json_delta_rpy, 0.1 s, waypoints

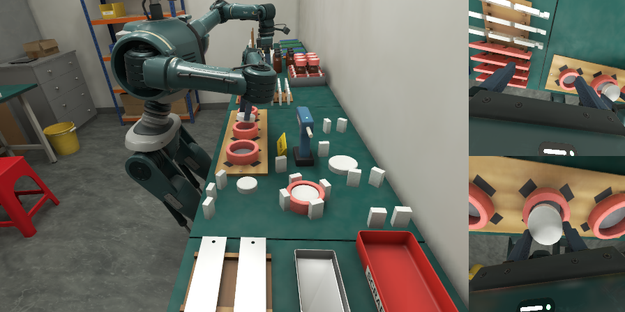R 284 26 96, -19 -9 -98, 35 -93 1, 58. L 373 309 207, 2 -1 -100, 1 -100 1, 110. Base. Camera 387 -942 513, -14 84 -52, 99 11 -8

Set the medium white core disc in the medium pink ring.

{"right": {"position": {"x": -4.9, "y": -3.9, "z": -6.3}, "grip": 0.51}, "left": {"position": {"x": 0.0, "y": -0.9, "z": 0.0}, "rotation": {"roll": -0.5, "pitch": 0.1, "yaw": -0.1}}, "base": {"forward": -0.2, "left": 0.1, "turn_left": 0.0}}
